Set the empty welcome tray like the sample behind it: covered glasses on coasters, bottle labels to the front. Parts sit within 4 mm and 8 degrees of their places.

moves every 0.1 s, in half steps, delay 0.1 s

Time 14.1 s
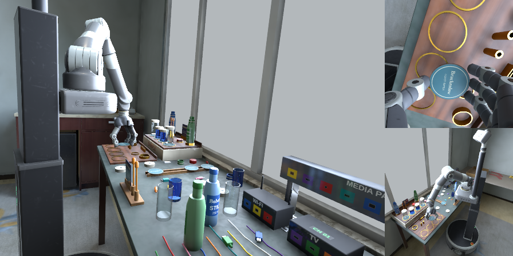C509 R394587591502600501568498574075t500452676i530544678m500550678r470543678e368431548

R424526552502530500500
R447530536502522500500
R470532519502514500500
R490520509
hold
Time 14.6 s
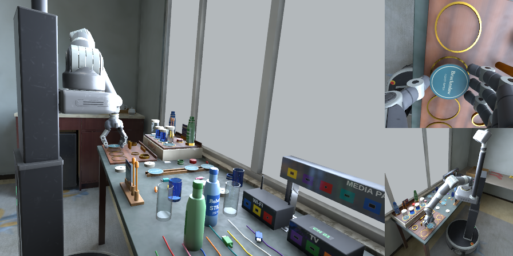C509 R376594603502600501583497555075t500452676i530543678m500550678r470543678e351445549

hold
R500500498500500500500
hold
R500500500
R500504500
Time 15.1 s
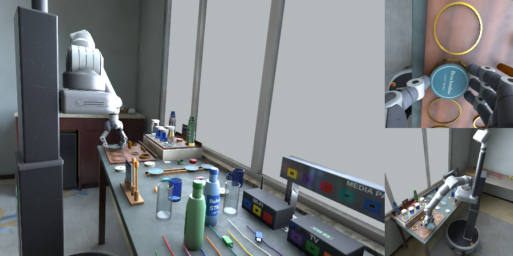C509 R376595603502600501584497555075t500452676i530543678m500550678r470543678e351446549

R502508500
R502508500
R502506500t500504500m500494500
R500504500t500501500m500498500
Rt500499500i500501500m500501500r500501500
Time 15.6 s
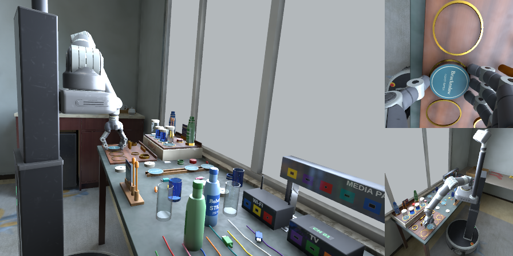C509 R377597603502600501584497555075t500452676i530543678m500550678r470543678e352447550

Rt500498500i500503500m500502500r500503500
Rt500496500i500504500m500503500r500504500
Rt500495500i500505500m500504500r500505500
Rt500494500i500508500m500505500r500508500
Rt500496500m500502500
